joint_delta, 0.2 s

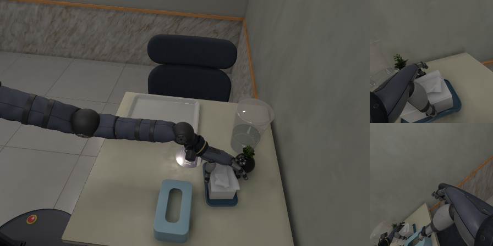R joints 15 17 -7 139 14 -71 92, 532 -148 276, 61 75 -26, 77 -63 0, 96, tips 15 -12 123, 21 106 124, 4 106 125, -13 107 122, -28 104 102. L joints 57 13 -19 39 39 -42 11, 813 227 54, 25 -38 -89, -96 -17 -20, 96, tips -3 6 121, 21 -122 114, 3 -89 125, -14 -88 122, -29 -120 90. Torso joints 609. Camera 695 -185 764, -4 68 -73, 99 11 4

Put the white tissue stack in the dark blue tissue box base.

R500500500500500500500500 L498500500502498502502500t494521489i500500500m500481499r499481497l500500500
